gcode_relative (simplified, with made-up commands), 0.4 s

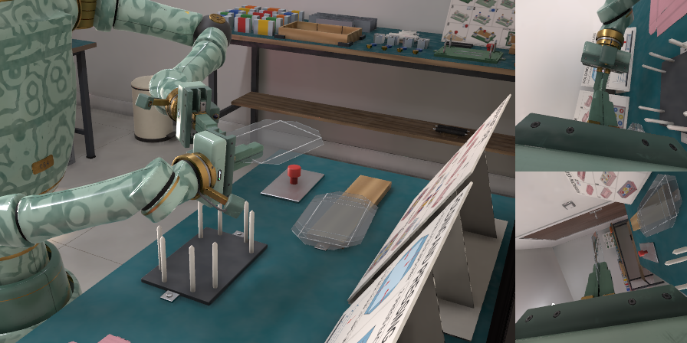R 616 -2 210, 31 95 0, -9 2 -100, 0. L 537 13 218, 79 -61 -11, -11 3 -99, 0. Base. Camera 983 -849 583, -36 84 -41, 92 40 2

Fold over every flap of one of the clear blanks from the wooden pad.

T1 G91 G1 X0.0 Y0.0 Z0.0 A0.0 B0.0 C0.0 S0.0
T2 G91 G1 X0.5 Y0.0 Z0.1 A0.0 B0.0 C0.0 S20.0
